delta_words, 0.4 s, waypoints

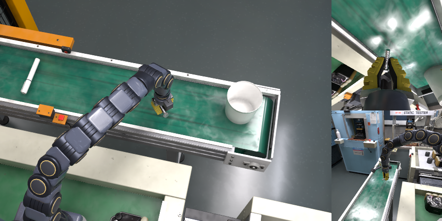R -10 1167 564, 0 100 -1, 87 1 49, 4. Camera 1252, 0 90 43, 100 0 0

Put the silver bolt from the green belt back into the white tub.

R right 15 up 11 away 2 tipaway 1 cw 3 tipright 1 close 4
